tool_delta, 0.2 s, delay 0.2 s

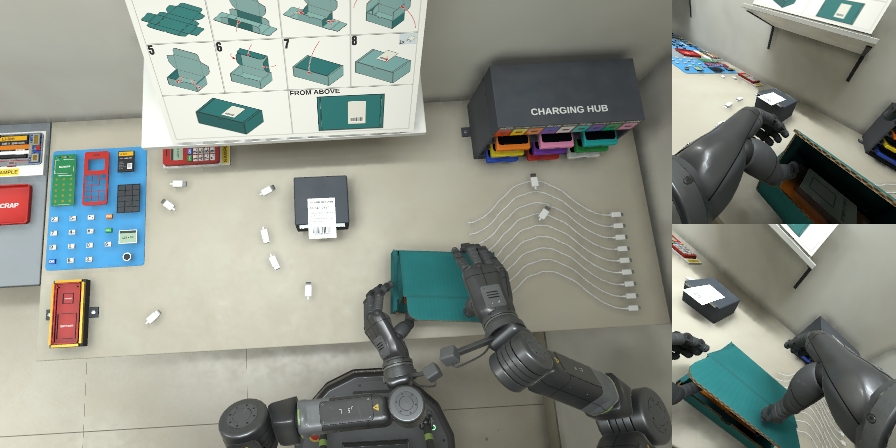R 243 974 106, -4 97 22, -15 -23 96, 96, tips 16 -11 122, 21 106 124, 4 106 125, -13 107 122, -28 102 103. L 130 1068 86, 40 51 76, 82 17 -55, 41, tips 15 -19 124, 21 -75 125, 4 -75 125, -13 -76 122, -27 -77 109. Base. Camera 1984, 0 98 22, 100 0 0

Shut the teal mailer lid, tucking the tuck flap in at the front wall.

R500500500500500500500t499501501i500500500m500500500r500499500l499503498 L500502496498499501499t500500500i500500500m500500500r500500500l499500500 B500500500
